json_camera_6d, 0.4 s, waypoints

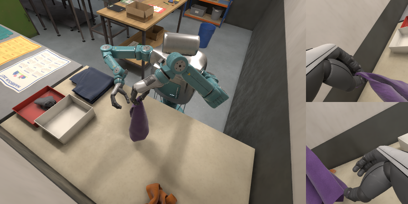R -174 12 853, 59 80 -11, -75 49 -45, 40, tips 15 19 124, 21 75 125, 4 75 125. L -63 -4 611, -28 67 68, 84 -17 52, 0, tips 18 -42 123, 23 -56 125, 5 -52 123. Base. Camera 1684, 7 -61 -79
{"right": {"position": [-0.174, 0.012, 0.853], "rotation": [0.302, -0.351, -0.886, -0.748, 0.490, -0.449], "gripper": 0.040, "thumb": [0.015, 0.019, 0.124], "index": [0.021, 0.075, 0.125], "middle": [0.004, 0.075, 0.125]}, "left": {"position": [-0.063, -0.004, 0.611], "rotation": [-0.467, -0.720, 0.513, 0.837, -0.174, 0.519], "gripper": 0.000, "thumb": [0.018, -0.042, 0.123], "index": [0.023, -0.056, 0.125], "middle": [0.005, -0.052, 0.123]}, "base": [0.000, 0.000, 0.000]}

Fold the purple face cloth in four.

{"right": {"position": [-0.165, 0.017, 0.853], "rotation": [0.319, -0.372, -0.872, -0.691, 0.538, -0.483], "gripper": 0.041, "thumb": [0.015, 0.020, 0.124], "index": [0.021, 0.075, 0.125], "middle": [0.004, 0.075, 0.125]}, "left": {"position": [-0.069, -0.002, 0.610], "rotation": [-0.319, -0.764, 0.560, 0.900, -0.058, 0.433], "gripper": 0.000, "thumb": [0.017, -0.060, 0.115], "index": [0.020, -0.043, 0.119], "middle": [0.005, -0.051, 0.122]}, "base": [0.000, 0.000, 0.000]}
